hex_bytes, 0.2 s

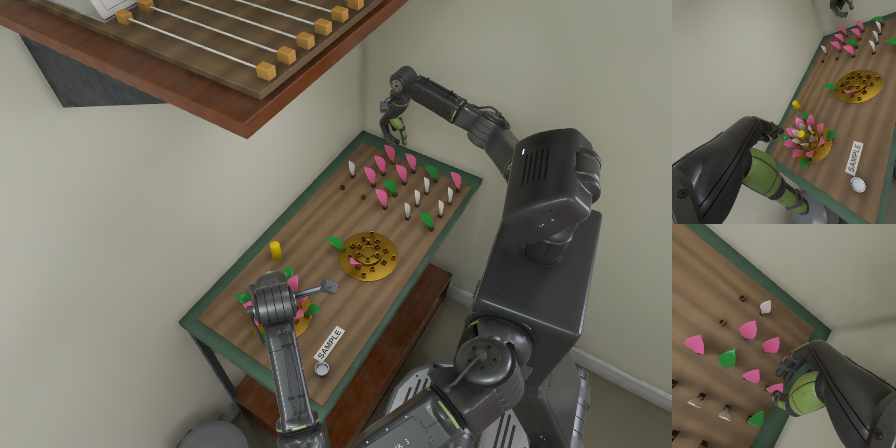R 165 1029 1172, 42 86 -29, -68 51 52, 19, tips 15 30 125, 24 64 125, 7 64 125, -10 40 66, -22 39 59. L -150 881 487, 0 100 0, 31 0 -95, 96, tips 15 12 123, 21 -106 124, 4 -106 125, -13 -107 122, -28 -104 102. Base. Camera 1192, -3 78 63, 100 4 0

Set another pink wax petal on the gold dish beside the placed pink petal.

6BA8E793D7F87F37B9CD18008008008008008008008008008008008008008008008037FD7FF800800800000800800800800800800800800800800800800800800800800800800
